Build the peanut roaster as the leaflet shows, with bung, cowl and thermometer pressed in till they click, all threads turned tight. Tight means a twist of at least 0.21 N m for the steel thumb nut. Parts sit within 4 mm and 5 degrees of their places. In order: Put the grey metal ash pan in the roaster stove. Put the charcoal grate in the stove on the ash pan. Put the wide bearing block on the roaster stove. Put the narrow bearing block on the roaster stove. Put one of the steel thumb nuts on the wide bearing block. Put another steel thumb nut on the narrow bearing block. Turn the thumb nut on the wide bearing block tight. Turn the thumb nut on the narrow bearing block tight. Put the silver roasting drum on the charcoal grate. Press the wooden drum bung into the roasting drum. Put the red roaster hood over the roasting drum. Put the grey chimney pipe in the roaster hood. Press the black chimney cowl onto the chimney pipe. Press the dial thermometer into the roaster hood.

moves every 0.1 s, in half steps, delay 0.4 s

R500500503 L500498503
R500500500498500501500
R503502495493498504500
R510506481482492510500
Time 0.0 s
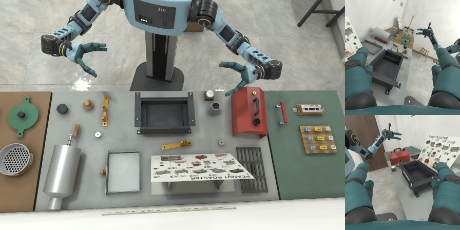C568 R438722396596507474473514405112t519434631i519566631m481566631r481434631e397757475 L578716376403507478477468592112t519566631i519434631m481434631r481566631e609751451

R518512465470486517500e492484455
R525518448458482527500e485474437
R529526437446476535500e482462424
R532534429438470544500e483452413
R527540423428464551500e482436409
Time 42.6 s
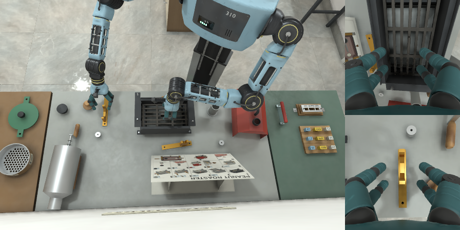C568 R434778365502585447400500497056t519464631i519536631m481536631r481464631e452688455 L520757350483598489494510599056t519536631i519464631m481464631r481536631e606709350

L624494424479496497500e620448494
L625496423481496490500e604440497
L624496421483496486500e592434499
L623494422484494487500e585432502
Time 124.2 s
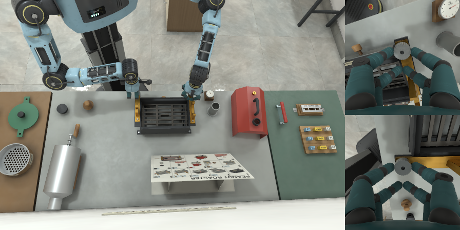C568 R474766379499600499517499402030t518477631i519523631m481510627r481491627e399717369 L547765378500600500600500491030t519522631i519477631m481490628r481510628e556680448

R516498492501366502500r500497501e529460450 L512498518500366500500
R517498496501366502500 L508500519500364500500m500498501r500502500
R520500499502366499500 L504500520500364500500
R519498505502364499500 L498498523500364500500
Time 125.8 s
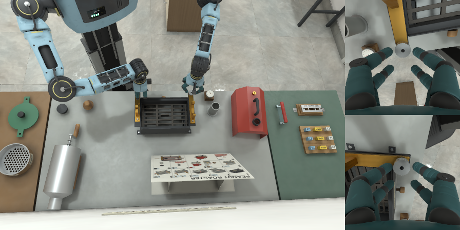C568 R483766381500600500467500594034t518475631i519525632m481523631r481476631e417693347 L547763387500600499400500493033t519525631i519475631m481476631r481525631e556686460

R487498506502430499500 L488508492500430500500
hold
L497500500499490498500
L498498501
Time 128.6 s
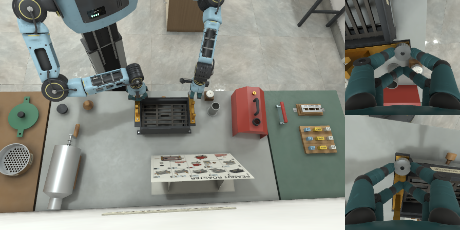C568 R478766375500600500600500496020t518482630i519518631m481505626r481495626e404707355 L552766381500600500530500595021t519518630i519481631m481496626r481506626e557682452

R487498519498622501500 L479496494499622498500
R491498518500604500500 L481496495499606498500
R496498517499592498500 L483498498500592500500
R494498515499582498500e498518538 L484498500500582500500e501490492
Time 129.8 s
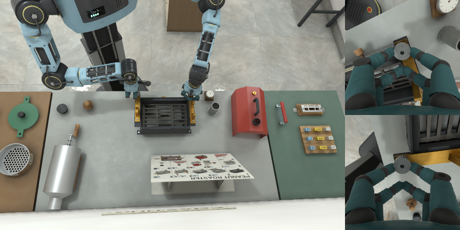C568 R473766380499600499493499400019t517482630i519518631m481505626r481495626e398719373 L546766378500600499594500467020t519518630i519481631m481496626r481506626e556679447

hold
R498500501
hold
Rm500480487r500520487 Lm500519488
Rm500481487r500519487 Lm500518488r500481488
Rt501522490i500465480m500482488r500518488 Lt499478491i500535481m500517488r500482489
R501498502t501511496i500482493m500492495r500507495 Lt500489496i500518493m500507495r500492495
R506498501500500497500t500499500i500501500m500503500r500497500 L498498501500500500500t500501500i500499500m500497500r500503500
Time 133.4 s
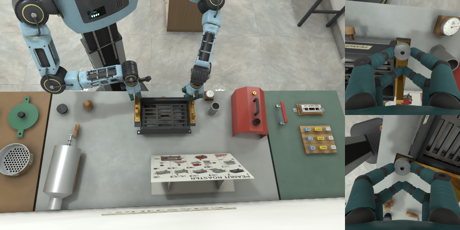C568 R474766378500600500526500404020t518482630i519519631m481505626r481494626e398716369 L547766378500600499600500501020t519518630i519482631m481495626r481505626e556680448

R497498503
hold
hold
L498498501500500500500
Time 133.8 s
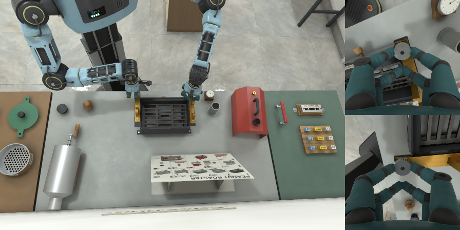C568 R474766380499600500494500400021t517482630i519519631m481505626r481494626e398719373 L546766378499600499595500468021t520518630i519481631m481495626r481505626e557679448

hold
hold
hold
Ri499464479
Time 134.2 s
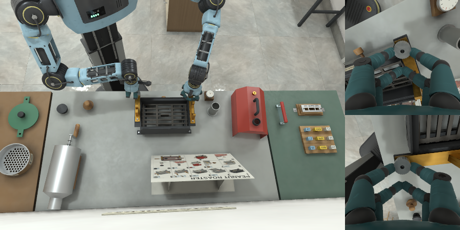C568 R473766380499600500493500400020t517482630i519518631m481505626r481494626e398719373 L546766377500600499594500467020t519517630i519482631m481495626r481505626e556679448

hold
Rm500480487r500520487 Lr500481488
Rm500481487r500519487 Lm500518487r500482488
Rt501521491i500467482m500483489r500517489 Lt500478491i500533483m500516490r500484490
Rt501510497i500484494m500494496r500506496 Lt500490497i500516494m500506496r500494496
Rt500499500i500501500m500503500r500497500 L499498506502498499500t500501500i500499500m500497500r500503500
R501498502500494497500t500498500i500503500m500506500r500494500 L501496507502494499500t500502500i500497500m500494500r500506500
R502498499499486498500t500496500i500504500m500507501r500493501 L502496506503486500500t500504500i500496500m500493501r500507501
R501500494500462500500t500495500i500504500m500513503r500488503 L505496503501462502500t500505500i500495500m500488503r500512503
R500500490500436500500t501494501i500504500m500513504r500488504 L508494501500436500500t500505500m500487504r500512504
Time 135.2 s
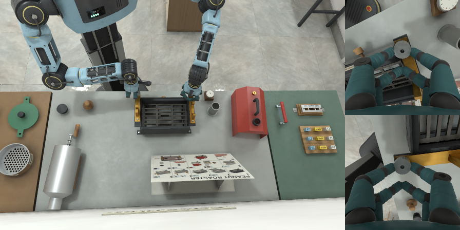C568 R473766380499600500493500400022t518481631i519519631m481506626r481493626e398719373 L546766377500600499595500467022t519518631i519481631m481494626r481506626e556679447

R498500488500420500500t501498500i500502499m500512503r500489503 L510496500500420500500t500502500i500499500m500489504r500511504
R500498487500420500500t501500500i500500499m500508502r500493502 L510502500500420500500m500492503r500508503
R501498492500442500500i500499500 L507504502500442500500
Rr500498501
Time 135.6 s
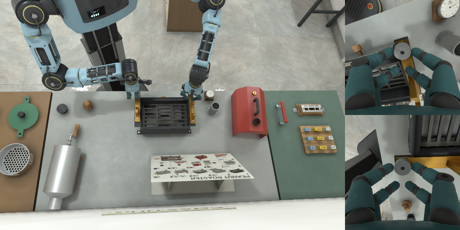C568 R474766379500600500513500401032t518476631i519524631m481517629r481483628e398717371 L547765378500600499599500487032t518524631i519476631m481483628r481517628e556680448

Rm500501501 L500498503500490500500
hold
hold
R497500500t500502500i500497500m500498500r500502500 L497500500t500498500i500503500m500502500r500498500
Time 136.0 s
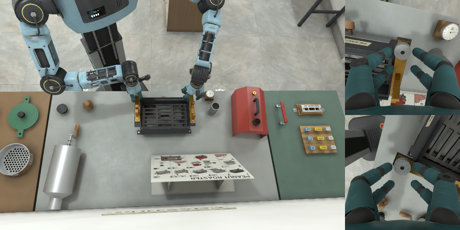C568 R474766377500600500549500413033t519475631i519524631m481524630r481476630e399715366 L549766378500600500597500525033t518524631i519476631m481476631r481524631e556681449

Rt500511500i500488500m500488500r500511500 L497500500499502498500t500488500i500512500m500512500r500489500
Rt500511500i500488500m500488500r500511500 L497500500i500512500
R497500503i500495500m500492500r500508500 Lt500492500i500505500m500508500
Rt500507496i500486494m500491495r500509496 L496500501500502500500t500493496i500514494m500509495r500491496
R498500501500502500500t500515492i500472485m500480488r500519489 L496500501500504500500t500484492i500527486m500520489r500480489
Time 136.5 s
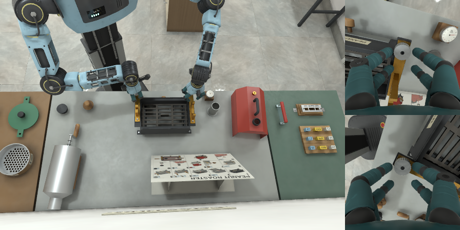C568 R474766377500600500549500413030t519476631i519523631m481524631r481476631e399715365 L549766378500600500597500526030t518523631i519477631m481476631r481524631e556681448

R498500501500512500500t500521488i500463477m500473482r500527482 L494500499500512500500t500477487i500536478m500527482r500473482
R497498505500524500500t500521490i500465480m500479487r500521487 L494498499500522500500t500477489i500534480m500521487r500479487
R495498509502544499500t500525490i500464480m500481489r500520489 L491498502500542500500t500475489i500536480m500520488r500480488
R496498514502562499500t500525489 L487498503500562500500t500480493i500529486m500513494r500487494
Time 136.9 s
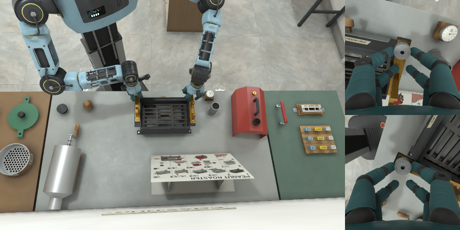C568 R474766377500600500549500413023t519481631i519520632m481512629r481488629e399715366 L549766378500600499597500524023t518519631i519481632m481489629r481512629e556681448

R497498515500574500500e497516531 L485498504500576500500t500484495i500523490m500508497r500492497e502490493
R497498515498574501500 L485498507500576500500t500482493i500527487m500511494r500489494e502488493
R496498511500554500500 L491498508500554500500t500479492i500530485m500515492r500485492
R495498507500528500500 Lt499477490i500534482m500518489r500482489
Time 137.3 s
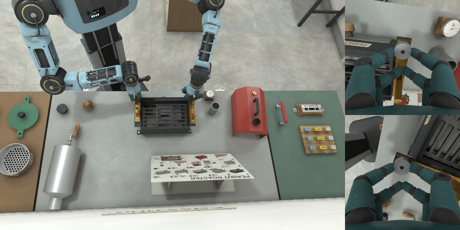C568 R474766378500600500533500406021t518481630i519518631m481505625r481495626e398717369 L548766377500600499600500508020t519518630i519482631m481495626r481505626e556681448

Rt502523490i500463479m500480488r500519488 Lt499475488i500537479m500520487r500479487
Lm500520487
hold
Rt501525488i499461476m500478485r500522485 Lt500474488i500539476m500522485r500478485
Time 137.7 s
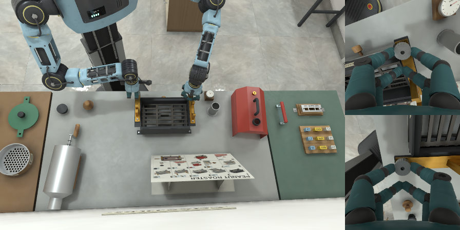C568 R474766380500600500495500400021t517482630i519519631m481505626r481495626e398718373 L546766378499600499595500469021t520519631i519481631m481495626r481506627e556679448

R503498503500506500500t501526487i499460474m500476483r500523483 L498498504500504500500t500473486i500540474m500524483r500476483
R503498503500510500500i499459474r500524483 L498498504500506500500i500541474
R503498503499514498500i499459474 L498498504500510500500
R503498503499516498500 L498498507500510497500
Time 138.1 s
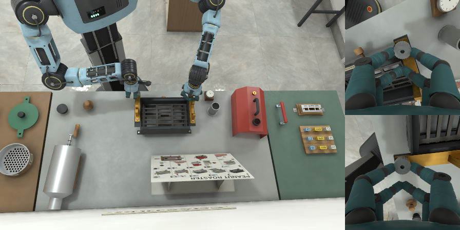C568 R473766380500600500494500400020t518482630i519518631m481505626r481495626e397719373 L546766378499600499594500467020t519518630i519482631m481495626r481505626e556679447

R504498505499514498500 L499498506500510497500
R504498505500512500500 L499498506500508500500
hold
hold
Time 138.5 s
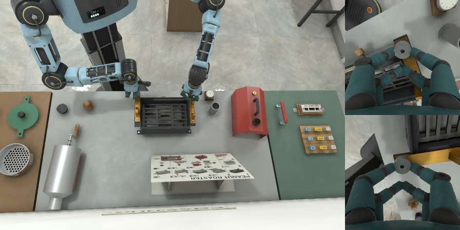C568 R473766380500600500488500401020t518482630i519518631m481505626r481495626e397719375 L545766378499600499593500463019t519518630i519482631m481495626r481505626e556679447

Ri499460474
Ri499460474
Ri499460474
R504498502499502498500i499460474
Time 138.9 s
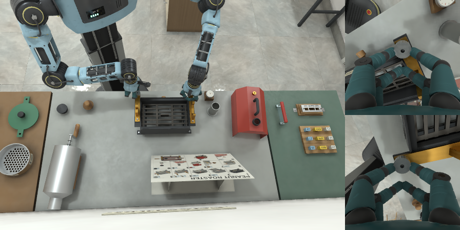C568 R473766380500600500482500402019t518482630i519517631m481505626r481495626e398719375 L545766377499600499591500459019t519518630i519483631m481495626r481505626e556679447

R505498503499508498500i499460474
R507498502500514497500i498460474
R508498504502520499500i498460473
R508498504500526500500i498460473 Li501540474
R509498505500528500500i498460473 L502498506502500499500i501540474
R501500502500498500500i498460474 L503500503500500500500i501540474
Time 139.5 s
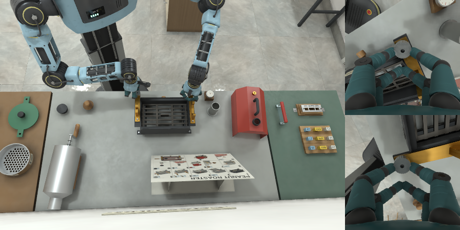C568 R473766381500600500478500402019t518482630i519518631m481505626r481495626e397720376 L545766377499600499591500459019t519518630i519483631m481495626r481505626e556679447

Ri498460474 Li501540474
Ri498460473 Li501540474
Ri498460473 Lt499473487i501541473
Ri498460473 Li501541473
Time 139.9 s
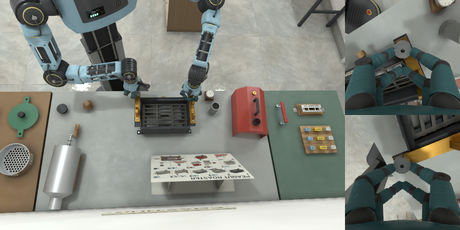C568 R473766381500600501468501405019t517482630i519517631m481505626r481495626e398720378 L545766377500600499591500459019t519518630i519483631m481495626r481505626e556679447

R500500503500500500500i498460473 L500500503i502541473
Ri498460473 Li502541473
Ri498460473 Li502540473
Ri497460473 Li502540473
Ri497460473 L500498503i502540473
Ri497460473 Li502540473
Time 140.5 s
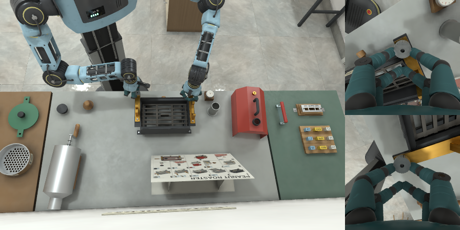C568 R473766381500600501474501404019t518482630i519517631m481505626r481495626e397720377 L545766377499600499591500459019t519517630i519483631m481495626r481505626e556679447

Rr500523483
Rm500477483 Lm500523483r500477483
Rm500478483r500522483
Rt501514495i500477490m500490493r500510493 Lt500486495i500523490m500511493r500489493
Rt499500500i500501500m500503500r500497500 Lt501500500i500499500m500497500r500503500
Rt500498500i500502500m500506501r500494501 Lt500502500i500498500m500494500r500506500
R498500501t500496500i500504500m500508501r500493501 L498500501t500504500i500496500m500492501r500508501
Rt501493500i500505499m500513502r500487502 Lt499507500i500495499m500486502r500513502
Rt501492500i500505499m500514503r500486503 Lt500508500i500494499m500486503r500514503
Rt501496501i500503500m500512504r500488504 Lt500503500i500496499m500488503r500512503
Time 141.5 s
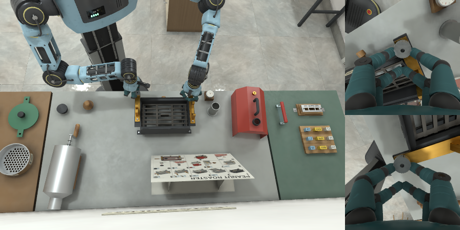C568 R473766381500600501474501404022t517481630i519519631m481507626r481493626e397720377 L545766377499600499591500459022t519519630i519481631m481494626r481507626e556679447

Rt501500501m500508503r500492503 Li500499501m500492503r500508503
Lt500498501i500500501
hold
hold
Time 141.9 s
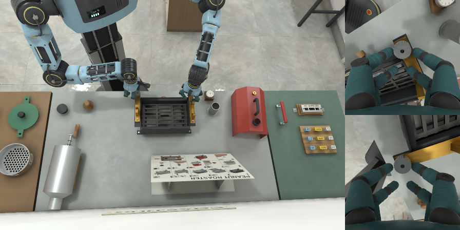C568 R473766381499600501473501404035t518474630i519524631m481519628r481480629e397720377 L545766377499600499591500459035t519526630i519475631m481480628r481520629e556679447

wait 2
R500492500 L500492503r500499500
R501482502 L500484503
R500464500499498498500 L500468503
R496452495497494497500 L499456506499500498500
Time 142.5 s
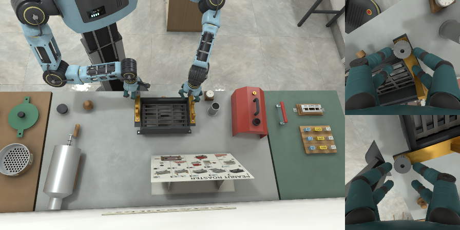C568 R473766381499600501473501404034t519475631i519525631m481525631r481475631e397720377 L545766377499600499591500459034t519525631i519475632m481475631r481526631e556679447

R482446478494482489500 L506442513494504492500
R467450457486468480500 L515438524489508486500
R444462429474446472500 L531442547482512476500
R426472408462426469500 L546454568479518465500
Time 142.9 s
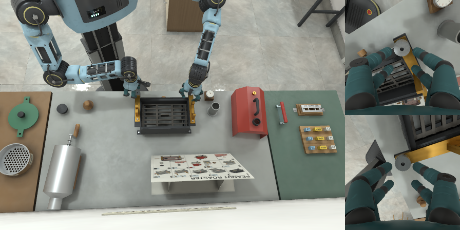C568 R473761381500600500475500403034t519475631i519525631m481525631r481475631e398720377 L545762378500600498591500459034t519525631i519475632m481475631r481525631e557677449

R412480391448412475500 L563470588478524458500
R406484383442406486500 L576482601482526456500
R404488380439406504500 L585494609487526456500
R402492378440408521500 L591498607493524460500
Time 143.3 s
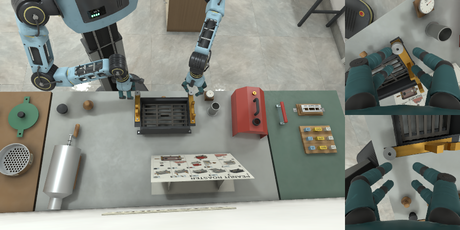C568 R466754369517598489502489401034t519475631i519525631m481525631r481475631e382714368 L551752384512599488587484454034t519525631i519475632m481475631r481525631e561672461

R402496378444410539500 L583502597498520466500
R401498380451414551500 L573500582500514474500
R398500379458420556500 L554502562502508483500
R398500379466428556500 L536500540
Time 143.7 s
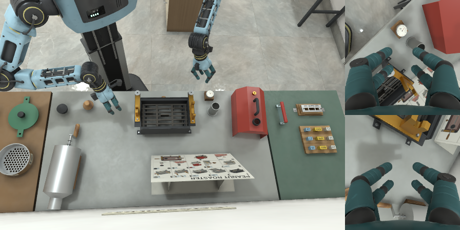C568 R448751345530589467560455434034t519475631i519525631m481525631r481475631e357693358 L568749404537590475569456443034t519525631i519475632m481475631r481525631e560666483

R396500381480442551500 L518500522
R396500381494460544500
R397502378515478534500
R398502379533492527500 L498500501499500498500
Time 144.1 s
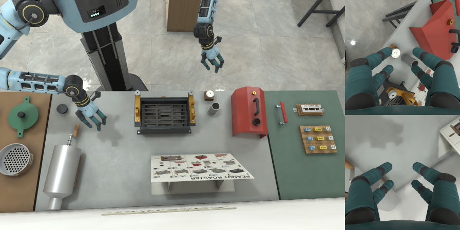C568 R432751326521588458591467477034t519475631i519525631m481525631r481475631e349676355 L577750414543586473562450439034t519525631i519475632m481475631r481525631e557662494

R403504386546498521500
R413510401554500515500
R432516427549500509500 L498498501
R448522452539500504500
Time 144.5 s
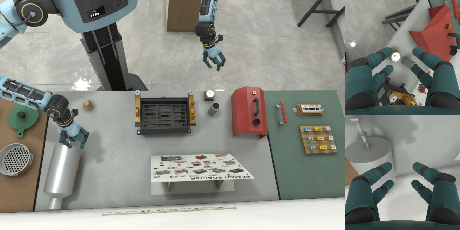C568 R414752304507594466599490494034t519475631i519525631m481525631r481475631e347669354 L578750415544586473562450439034t519525631i519475632m481475631r481525631e556662495

R467522476524500501500
R481518492511500501500
R493510501504500502500
hold
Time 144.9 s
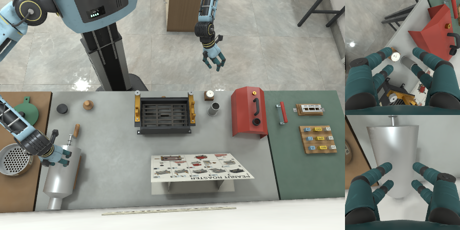C568 R400755289501600495600499492034t519475631i519525631m481525631r481475631e354675349 L578750415544585473561449440034t519525631i519475632m481475631r481525631e556662495

hold
hold
hold
hold
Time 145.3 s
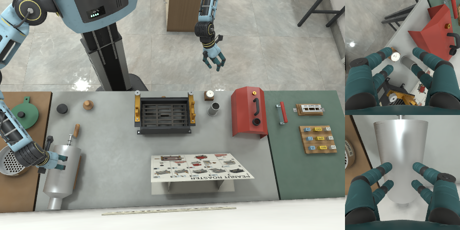C568 R398757288500600501600500492034t519475631i519525631m481525631r481475631e357678348 L578750415544585473561449440034t519525631i519475632m481475631r481525631e556662495

R500500503 L500500503
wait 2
R500498503t500496501i500504501m500504501r500496501
Rt500478502i500522502m500522502r500479502
Rt500453496i500544497m500543498r500456497
Rt500444486i500558486m500557487r500442486 L500498503
Rt500454481i500551480m500549482r500448480
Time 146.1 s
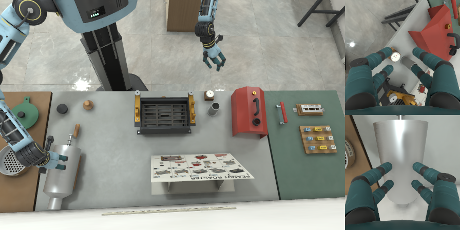C568 R398757288500600501600500492034t519475631i519525631m481525631r481475631e357678348 L578750415544585473561449440034t519525631i519475632m481475631r481525631e556662495

Rt500473484i500533482m500534482
Rt500488491
hold
hold
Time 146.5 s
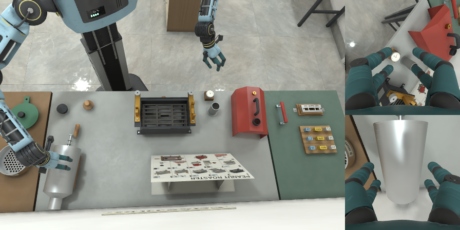C568 R398757288500600501600500492112t519424626i519571628m481570628r481429628e357678348 L578750415544585473561449440034t519525631i519475632m481475631r481525631e556662495

R500514503t500505503i500495503m500495503r500505503
R497530503e511504494
R497550503498498501500t500506504m500495503e514516499
R496560501t500506503i500495503m500495503r500504502e520524496
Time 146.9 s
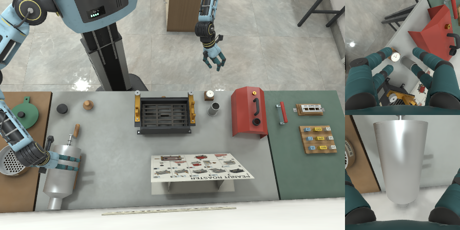C568 R398757288500600501600500492112t519406613i519594613m481594613r481406614e357678348 L578750415544585473561449440034t519525631i519475632m481475631r481525631e556662495

R497570503t500506503i500494503m500494503r500506503
R497572503t500505503i500494503m500494503r500506503
R497568503t500506504i500495503m500494503r500506503
R498558504t500505504i500494504m500494504r500506504
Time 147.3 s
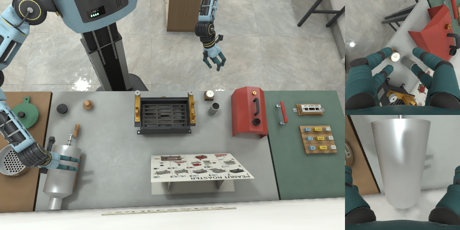C568 R398763288500600500600500493112t519414619i519588618m481588617r481412617e360680348 L578750415544585473561449440034t519525631i519475632m481475631r481525631e556662495

R500542503t500505503i500494504m500494504r500506504
R500528503t500505503
R498514501t500505503i500495503m500496503r500504503
Ri500496503m500496503r500504503
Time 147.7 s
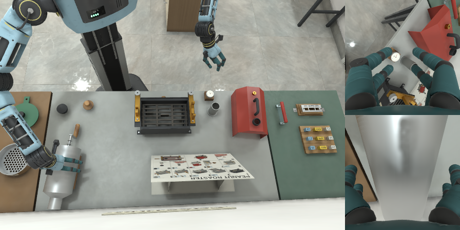C568 R398776288500600501600500493112t519421623i519582621m481581621r481419621e365686347 L578750415544585473561449440034t519525631i519475632m481475631r481525631e556662495

Rt500503503i500496503m500496503r500504503
Rt500498499i500496503m500496503r500504503
Ri500501500m500499500r500505503
Rt500504502i500498501m500498501r500501501
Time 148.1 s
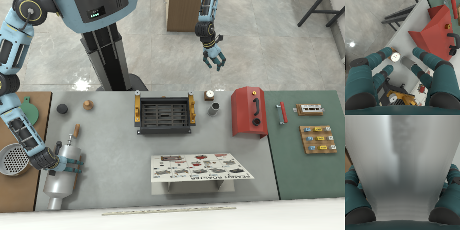C568 R398781288500600500600500493112t519427627i519576625m481576625r481424625e366688348 L578750415544585473561449440034t519525631i519475632m481475631r481525631e556662495

Rt500516506i500481506m500481506r500519506
Rt500528508i500462509m500462509r500537508
Rt500535507i500448507m500448507r500552506
Ri500450506m500449506
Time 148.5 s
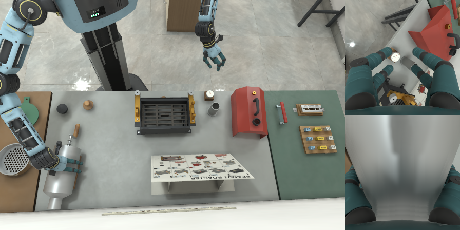C568 R397781288500600500600500493112t519426627i519574627m481574627r481427627e366688348 L578750415544585473561449440034t519525631i519475632m481475631r481525631e556662495

Rm500450506
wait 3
R500494503
R500482503
R501468502
R500454500
R500450503
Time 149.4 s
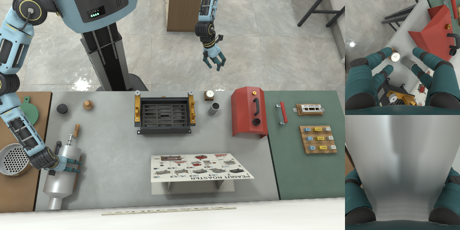C568 R397781288499600500600501493112t519433629i519570628m481570628r481433629e366688348 L578750415544585473561449440034t519525631i519475632m481475631r481525631e556662495

R501448504
R500458503
R501468502
hold
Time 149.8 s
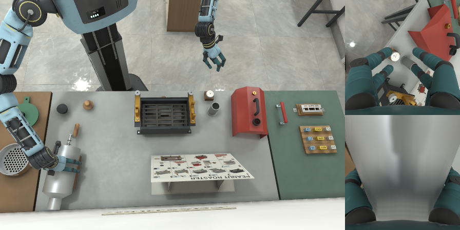C568 R397776288499600500600501493112t519433629i519570628m481570628r481433629e363685348 L578750415544585473561449440034t519525631i519475632m481475631r481525631e556662495

hold
hold
hold
hold
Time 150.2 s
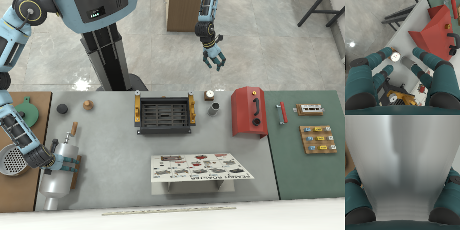C568 R397770288499600500600501493112t519433629i519570628m481570628r481433629e361683348 L578750415544585473561449440034t519525631i519475632m481475631r481525631e556662495

hold
R501492504
hold
hold
Rt500530506i500449506m500449506 L500500503
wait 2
R510490510499494498500
R527486517499488498500
R554478531500476500500
R578470544500466500500
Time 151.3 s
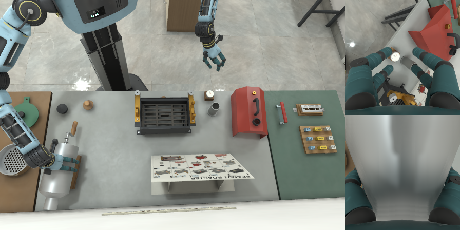C568 R398770288500600500600500493112t519433629i519570628m481570628r481433629e361682348 L578750415544585473561449440034t519525631i519475632m481475631r481525631e556662495

R605460558500454500500
R621452568500448500500
R629448575500444500500
R630446576500442500500e545510479
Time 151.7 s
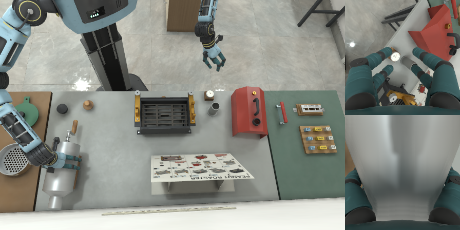C568 R403768291500600500600500503112t519433629i519570628m481570628r481433629e361682348 L578750415544585473561449440034t519525631i519475632m481475631r481525631e556662495

R630444576502442499500e555512478
R628442576502440499500e566514477
R628442576502442499500e575516477
R628442576502442499500e585514477
